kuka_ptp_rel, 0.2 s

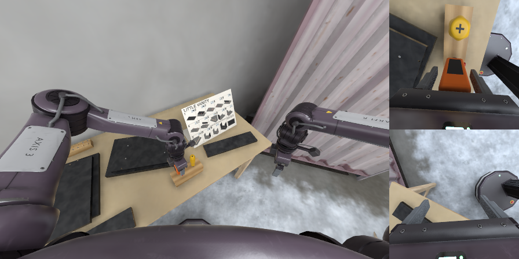R joints 110 65 -131 107 -75 -3 66, 402 -385 1003, -8 -16 -98, -90 44 0, 110. L joints 91 20 -122 99 -60 -4 -71, 418 81 924, -1 3 -100, -85 -53 0, 70. Torso joints 864. Base. Head 0 50. Camera 134 -2 1571, 64 0 -77, 0 -100 0

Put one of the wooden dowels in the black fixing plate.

R: PTP_REL {A1 0.09, A2 0.06, A3 0.01, A4 0.05, A5 -0.09, A6 0.03, A7 -0.01}
L: PTP_REL {A1 4.00, A2 0.95, A3 0.67, A4 3.30, A5 -1.63, A6 2.40, A7 1.94}
